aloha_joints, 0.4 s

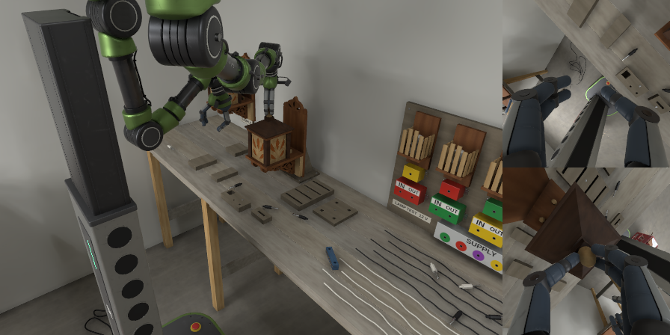R joints -37 56 38 5 -70 169, 629 202 1145, -17 -18 -97, -65 -71 25, 17, tips 0 -18 145, 12 16 146, -12 17 147. L joints 8 -2 126 15 -112 125, 409 290 1115, -18 33 -93, 56 -74 -37, 44, tips 0 31 145, 12 -30 146, -12 -30 146. Torso joints 824. Base. Camera -275 -934 1711, 50 71 -50, 81 -59 -3
[0.140, -0.036, 2.201, 0.270, -1.950, 2.179, 0.35, 0.000, 0.031, 0.145, 0.012, -0.030, 0.146, -0.012, -0.030, 0.146, -0.654, 0.985, 0.669, 0.082, -1.216, 2.955, 0.13, 0.000, -0.018, 0.145, 0.012, 0.016, 0.146, -0.012, 0.017, 0.147, 0.824, 0.000, 0.000, 0.000]

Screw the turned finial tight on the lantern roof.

[0.140, -0.037, 2.201, 0.270, -1.950, 2.179, 0.34, 0.000, 0.030, 0.145, 0.012, -0.030, 0.146, -0.012, -0.030, 0.146, -0.654, 0.983, 0.675, 0.081, -1.220, 2.955, 0.26, 0.000, -0.025, 0.145, 0.012, 0.025, 0.146, -0.012, 0.025, 0.146, 0.824, 0.000, 0.000, 0.000]
